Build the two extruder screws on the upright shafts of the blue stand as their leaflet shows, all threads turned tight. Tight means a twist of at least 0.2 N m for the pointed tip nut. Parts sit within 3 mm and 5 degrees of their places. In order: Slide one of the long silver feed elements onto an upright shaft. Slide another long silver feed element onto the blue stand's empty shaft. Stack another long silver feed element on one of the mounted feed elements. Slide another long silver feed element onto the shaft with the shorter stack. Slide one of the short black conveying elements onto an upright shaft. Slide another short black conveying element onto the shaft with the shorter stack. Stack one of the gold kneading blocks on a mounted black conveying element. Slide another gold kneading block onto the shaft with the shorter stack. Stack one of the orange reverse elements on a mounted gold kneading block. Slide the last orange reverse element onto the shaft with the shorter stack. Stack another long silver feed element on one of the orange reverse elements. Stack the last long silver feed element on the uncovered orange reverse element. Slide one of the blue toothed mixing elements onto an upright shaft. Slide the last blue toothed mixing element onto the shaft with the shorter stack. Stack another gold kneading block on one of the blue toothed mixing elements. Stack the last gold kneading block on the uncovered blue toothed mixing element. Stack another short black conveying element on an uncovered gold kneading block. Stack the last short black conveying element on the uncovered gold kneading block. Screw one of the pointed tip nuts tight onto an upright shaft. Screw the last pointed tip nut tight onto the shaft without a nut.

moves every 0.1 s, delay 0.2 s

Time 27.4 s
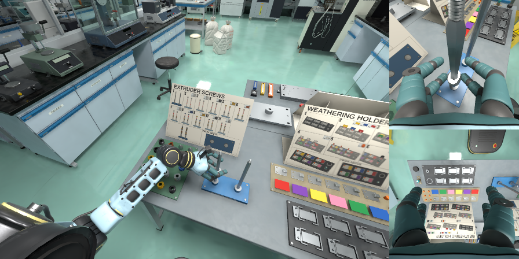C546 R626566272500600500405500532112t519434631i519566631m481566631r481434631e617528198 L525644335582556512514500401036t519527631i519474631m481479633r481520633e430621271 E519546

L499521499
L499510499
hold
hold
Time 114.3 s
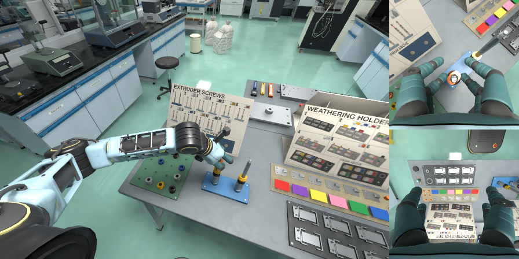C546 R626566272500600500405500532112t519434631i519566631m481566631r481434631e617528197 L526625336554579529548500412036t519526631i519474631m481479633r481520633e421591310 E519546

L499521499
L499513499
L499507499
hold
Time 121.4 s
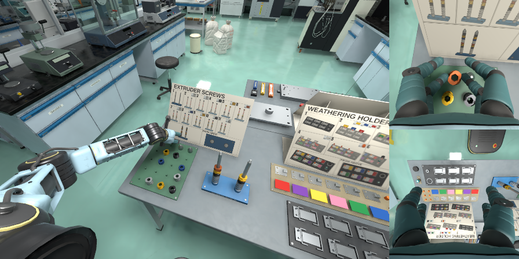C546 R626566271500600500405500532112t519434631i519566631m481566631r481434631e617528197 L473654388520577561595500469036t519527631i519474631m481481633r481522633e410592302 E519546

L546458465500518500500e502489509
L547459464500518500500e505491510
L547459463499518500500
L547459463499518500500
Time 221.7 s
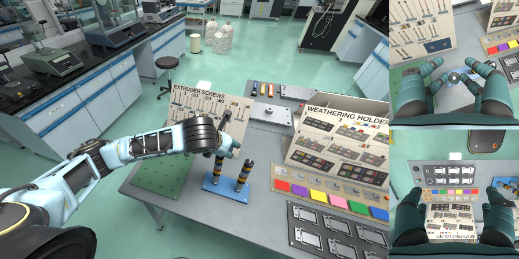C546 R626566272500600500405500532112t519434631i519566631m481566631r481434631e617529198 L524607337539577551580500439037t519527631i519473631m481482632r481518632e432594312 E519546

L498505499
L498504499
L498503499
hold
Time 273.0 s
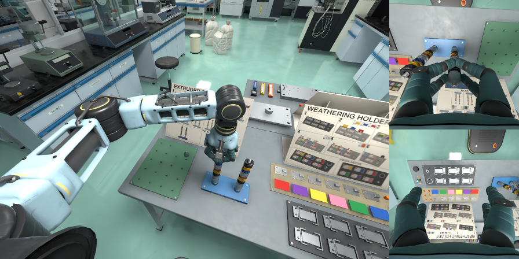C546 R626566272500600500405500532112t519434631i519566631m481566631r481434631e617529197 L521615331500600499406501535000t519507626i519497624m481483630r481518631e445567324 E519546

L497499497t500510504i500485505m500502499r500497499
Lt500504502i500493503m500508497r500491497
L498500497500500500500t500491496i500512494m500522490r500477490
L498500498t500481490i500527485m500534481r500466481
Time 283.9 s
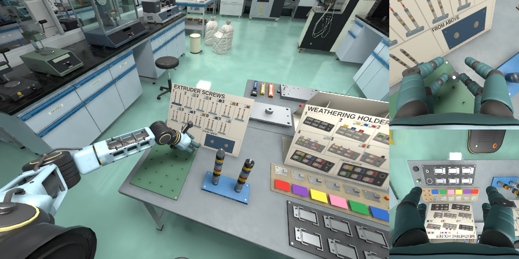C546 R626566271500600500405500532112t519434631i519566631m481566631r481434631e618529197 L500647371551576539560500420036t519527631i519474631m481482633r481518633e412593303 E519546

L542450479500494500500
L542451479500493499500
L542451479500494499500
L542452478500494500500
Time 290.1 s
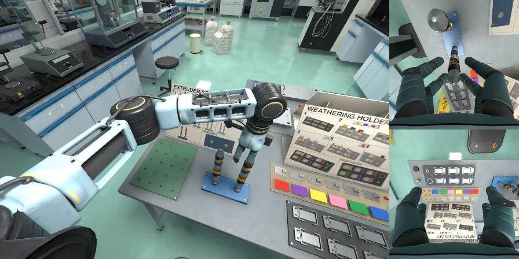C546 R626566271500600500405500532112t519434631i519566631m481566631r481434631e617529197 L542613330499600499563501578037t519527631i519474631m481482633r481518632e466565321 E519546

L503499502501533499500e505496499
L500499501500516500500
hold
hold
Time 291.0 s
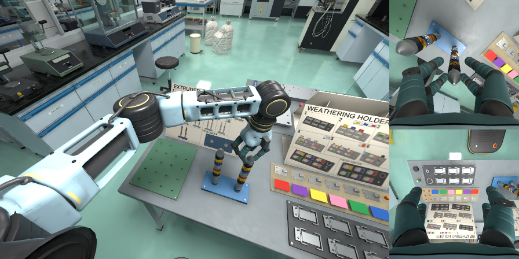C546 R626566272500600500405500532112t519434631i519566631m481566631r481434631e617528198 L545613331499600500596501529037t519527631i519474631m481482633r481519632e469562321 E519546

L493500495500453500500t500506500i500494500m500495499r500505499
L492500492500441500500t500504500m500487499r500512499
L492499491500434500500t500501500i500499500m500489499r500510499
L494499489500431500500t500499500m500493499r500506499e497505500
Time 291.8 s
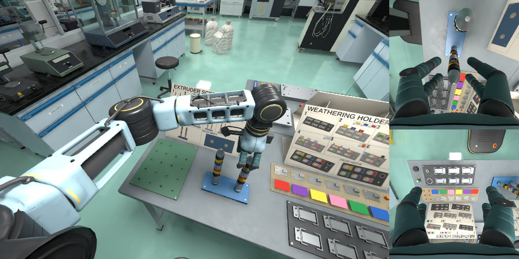C546 R626566271500600500405500532112t519434631i519566631m481566631r481434631e617529197 L542613327500600500507500600045t519531631i519469631m481469632r481531631e465566321 E519546

L505499491500431500500
L507499492500431500500
L508500494499430500500
L509500496499430500500
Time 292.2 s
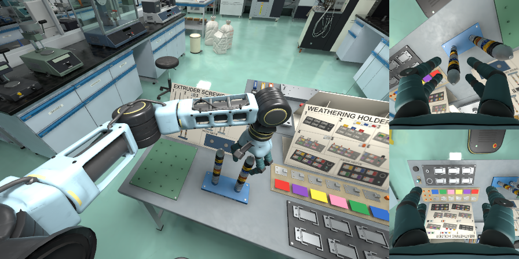C546 R626566271500600500405500532112t519434631i519566631m481566631r481434631e617529197 L543612324500600500427500569045t519531631i519469631m481469631r481531631e467568321 E519546

L510500500500430500500
L509499501500431500500e512502494
L508499503501431499500
L507499506501431499500
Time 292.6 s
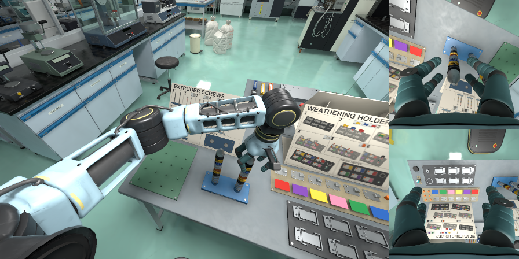C546 R626566272500600500405500532112t519434631i519566631m481566631r481434631e617529198 L547612322499600500401499487045t519531631i519469631m481469631r481530631e472571318 E519546

L506500508501430500500
L504500509500430500500
L501500509500431500500
L499499510501431499500e502503498
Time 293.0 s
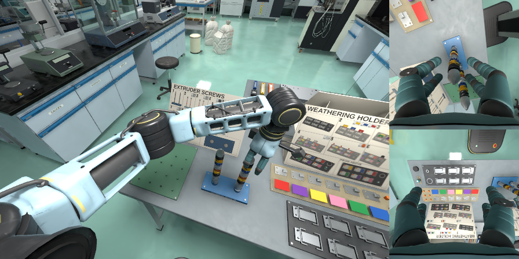C546 R626566272500600500405500532112t519434631i519566631m481566631r481434631e617529198 L550613325500600500448500415045t519531631i519469631m481469631r481530631e475573316 E519546

L496499510501431500500
L494499510501431500500
L492500508500431500500e496500502
L491500506501432500500e494500503
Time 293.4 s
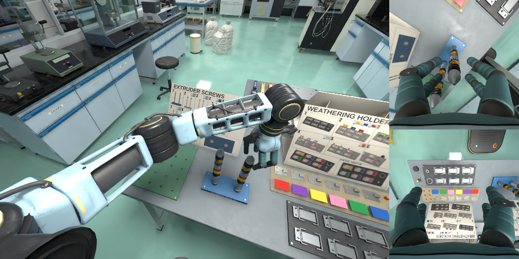C546 R626566272500600500405500532112t519434631i519566631m481566631r481434631e617529197 L550613329500600500533500406045t519531631i519469631m481469631r481530631e477574315 E519546

L490499504501439500500
L490499502500449500500
L494500501500468500500
L496500500
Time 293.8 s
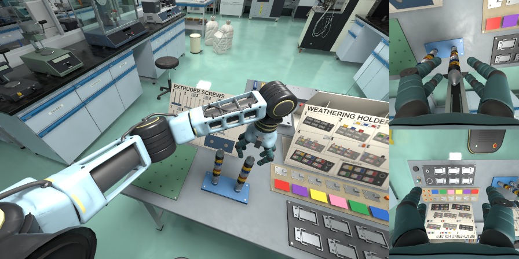C546 R626566272500600500405500532112t519434631i519566631m481566631r481434631e617529197 L548613331500600500593500462045t519531631i519469631m481469631r481530631e475575316 E519546

hold
hold
L499499499500500500500
hold
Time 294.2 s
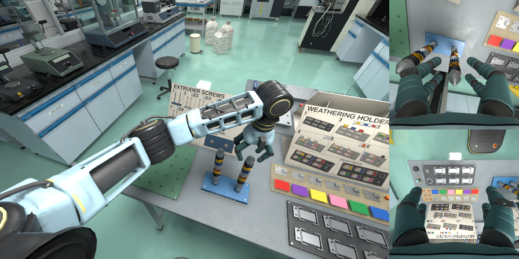C546 R626566271500600500405500532112t519434631i519566631m481566631r481434631e617529197 L546613332500600500599500490045t519531631i519469631m481469631r481530631e474577315 E519546

Lm500509500r500492500
Lr500492501
Lm500508500r500492500
Lm500508500r500492500
Lm500508500r500492500
Lr500493500
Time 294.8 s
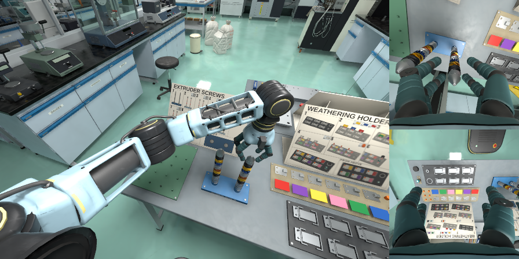C546 R626566272500600500405500532112t519434631i519566631m481566631r481434631e617529197 L547613332500600500599500490045t519531631i519469631m481477631r481523631e474577315 E519546

Lm500506500r500491499
Lm500509498r500489497
Lm500512497r500487496
Lm500513496r500486496
Lm500513495
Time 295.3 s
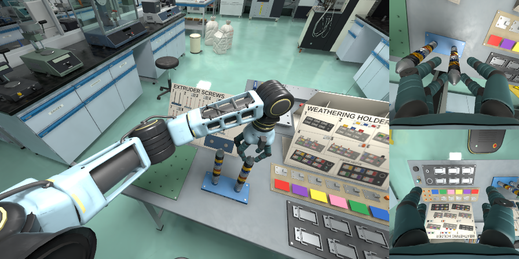C546 R626566272500600500405500532112t519434631i519566631m481566631r481434631e617529198 L547612332500600500599500490045t519531631i519469631m481481632r481519632e474577315 E519546

Lm500513495
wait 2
L501500499500513500500
L503500498500529500500
L505500496500547500500
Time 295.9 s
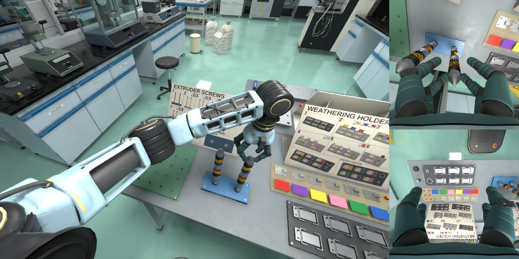C546 R626566272500600500405500532112t519434631i519566631m481566631r481434631e617529198 L547613332500600500599500490045t519531631i519469631m481482632r481519633e474577315 E519546

L507500494500560500500
L506500492500567499500e504488502
L505499490500569499500
L502499489500569499500
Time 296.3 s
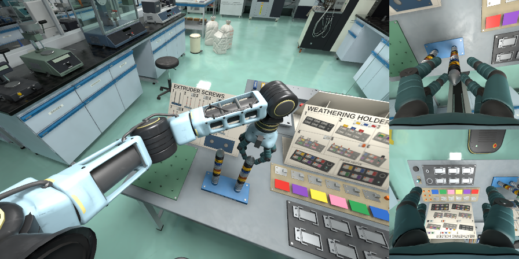C546 R626566271500600500405500532112t519434631i519566631m481566631r481434631e617529197 L549613331499600500582500442045t519531631i519469631m481482632r481519633e476575315 E519546

L500499488500569499500
L498500488500569500500
L496500489500570500500
L493499489500570500500e494493505
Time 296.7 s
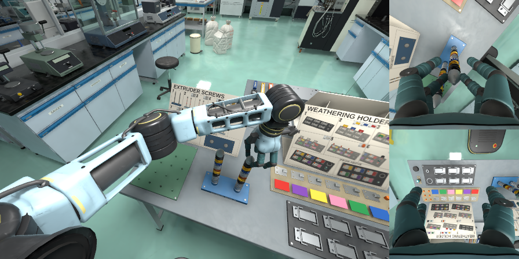C546 R626566271500600500405500532112t519434631i519566631m481566631r481434631e617529197 L551613327500600500507500400045t519531631i519469631m481482632r481518632e476572316 E519546

L491499491499570500500
L489499493499569500500
L489500495499569500500
L488500497500569500500
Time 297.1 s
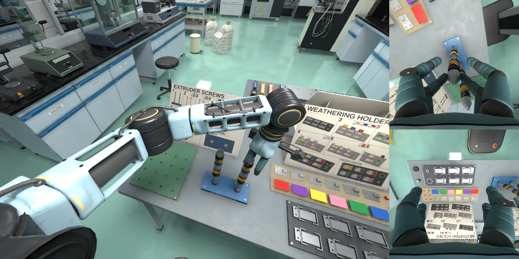C546 R626566272500600500405500532112t519434631i519566631m481566631r481434631e617529198 L549613324500600501427500432045t519531631i519469631m481482632r481518632e473570318 E519546

L487500499500569500500
L488500502500570500500e490493505
L488499504500570501500e490490505
L490499506500569501500
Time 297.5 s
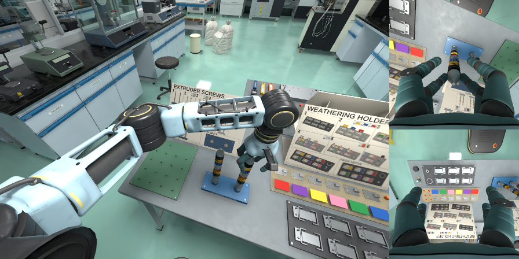C546 R626566272500600500405500532112t519434631i519566631m481566631r481434631e617529198 L546613322501600500401500513045t519531631i519469631m481481632r481518632e469569320 E519546

L491499508500569500500
L493500509500569500500
L495500510500570500500
L498500510501570500500
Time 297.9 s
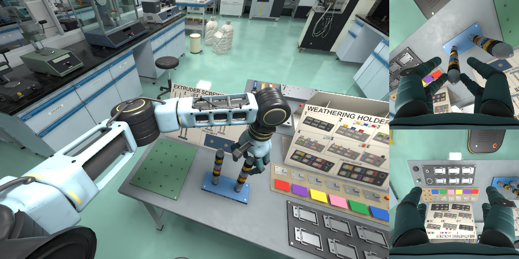C546 R626566272500600500405500532112t519434631i519566631m481566631r481434631e617529197 L542613324500600500447500585045t519531631i519469631m481481632r481518632e466566321 E519546

L500499510501570500500
L503499509501569500500e506492499
L505500508500568500500e508492498
L506500506500563500500e509494497
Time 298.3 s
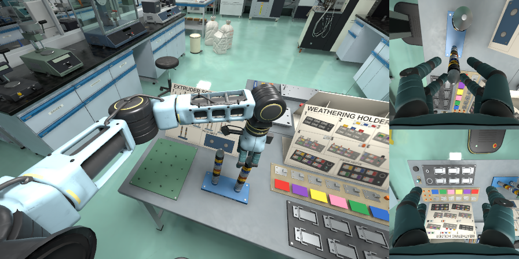C546 R626566272500600500405500532112t519434631i519566631m481566631r481434631e617529197 L542613328500600500533500595045t519531631i519469631m481482632r481518633e465565322 E519546

L505499504500555499500e509495498
L503499502501536499500
hold
hold
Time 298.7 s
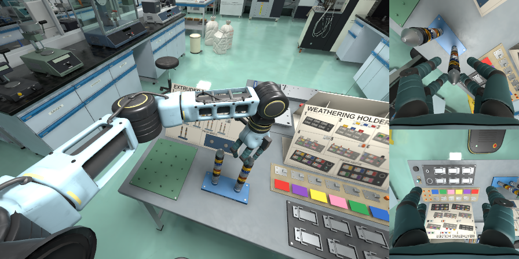C546 R626566272500600500405500532112t519434631i519566631m481566631r481434631e617529197 L544613331499600499591501542045t519531631i519469631m481482632r481518633e468562321 E519546

hold
L498500500500500500500
hold
hold
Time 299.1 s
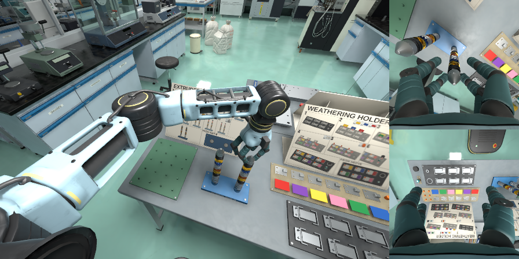C546 R626566272500600500405500532112t519434631i519566631m481566631r481434631e617528198 L545613331500600500596500528045t519531631i519469631m481482632r481518633e468562321 E519546

L498499500500498500500m500502500r500498499
L497499499500494500500m500501500r500499500
L496499498500483500500t500501500i500499500m500499500r500501500
L494500497500470500500t500504500i500496500m500497500r500502500
L492500495500454500500m500496499r500503499
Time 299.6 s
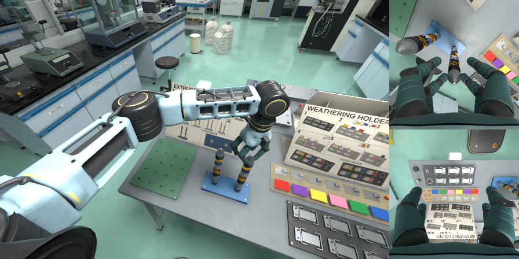C546 R626566272500600500405500532112t519434631i519566631m481566631r481434631e617528198 L544613331500600500594500533045t519531631i519469631m481481632r481520633e469562321 E519546

L491500493500441500500t500501500i500499500
L492500491500433500500t500497500i500503500
L494499489500431500500i500503500m500491500r500511499e497505500
L497499488500431500500r500509499e500504499
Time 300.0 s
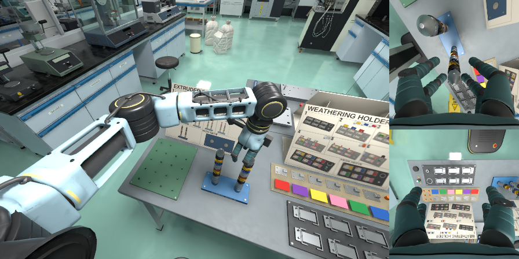C546 R626566271500600500405500532112t519434631i519566631m481566631r481434631e617529197 L542613330500600500559500581050t519534631i519467631m481477631r481523632e466563322 E519546

L499500488499430500500m500494500e502503499
L501500489499430500500r500502499
L503499490499430500500
L506499491500431500500
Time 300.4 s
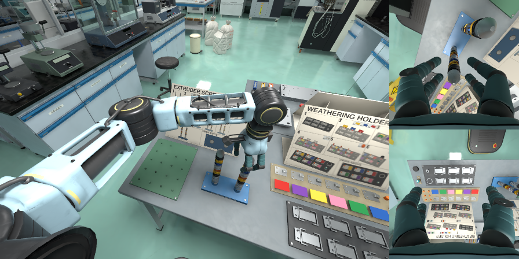C546 R626566272500600500405500532112t519434631i519566631m481566631r481434631e617529197 L542613326500600500474500597045t519531631i519469631m481470632r481531631e465566322 E519546

L507500492500431500500
L508500494500431500500
L509499496500430500500e512503495
L509500499500430500500e512501495
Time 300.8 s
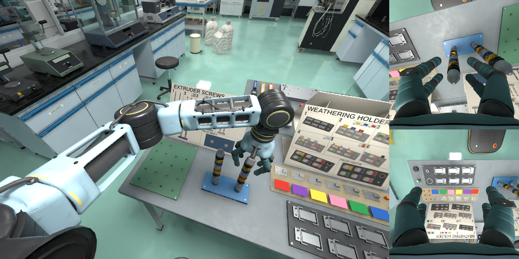C546 R626566271500600500405500532112t519434631i519566631m481566631r481434631e617529197 L544613323500600500409500542045t519531631i519469631m481470631r481531631e468568320 E519546

L509499501500430499500r500499500
L509499504500431499500
L508500506500431499500
L505500508500431500500
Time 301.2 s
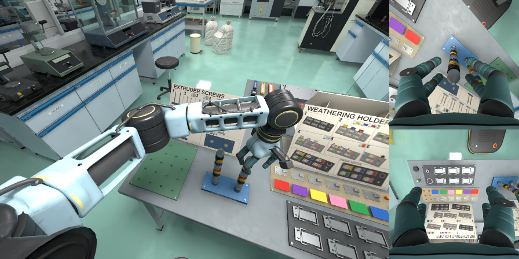C546 R626566272500600500405500532112t519434631i519566631m481566631r481434631e617529198 L548613323500600500411499455045t519531631i519469631m481470631r481531631e472569319 E519546

L503500509501430500500
L501499510501430500500e505502497
L499499510501431500500
L496499510501431500500
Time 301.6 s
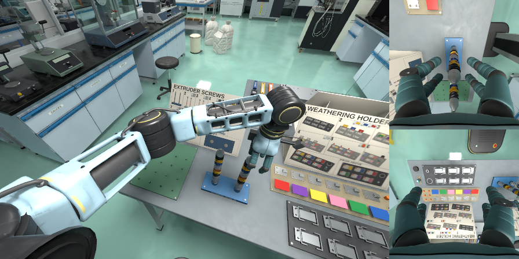C546 R626566272500600500405500532112t519434631i519566631m481566631r481434631e617529197 L551613326499600499478499402045t519531631i519469631m481470631r481530631e475571316 E519546

L494500509501431500500
L492500508501430500500
L491500507501432500500e496508499
L490500504500440500500e495507500
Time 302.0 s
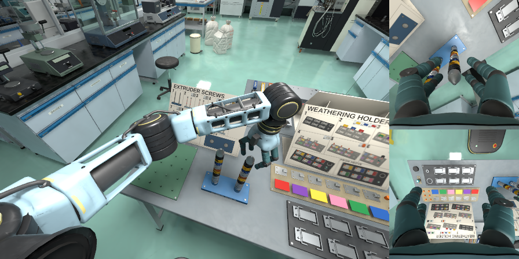C546 R626566272500600500405500532112t519434631i519566631m481566631r481434631e617529197 L550613330499600500562500421045t519531631i519469631m481470631r481530631e476573316 E519546

L491499502500451500500
L494499500500470500500
hold
hold
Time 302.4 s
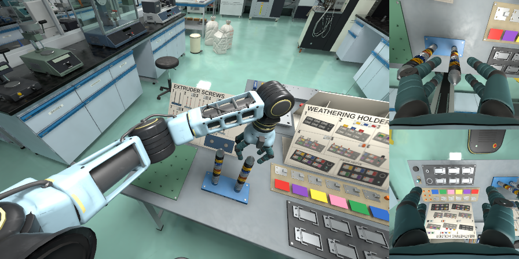C546 R626566271500600500405500532112t519434631i519566631m481566631r481434631e617529197 L547613332500600500598500482045t519531631i519469631m481470631r481530631e474576315 E519546

hold
hold
Lm500509500r500492501
hold
Lm500509500r500492501
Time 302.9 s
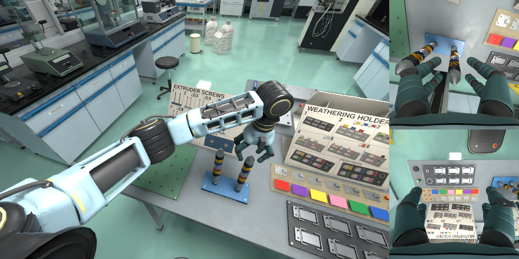C546 R626566272500600500405500532112t519434631i519566631m481566631r481434631e617529197 L547613332500600500599500487045t519531631i519469631m481470631r481530631e474577315 E519546

Lm500509500r500491500
Lr500492499
Lm500505500r500493499
Lm500509498r500489498
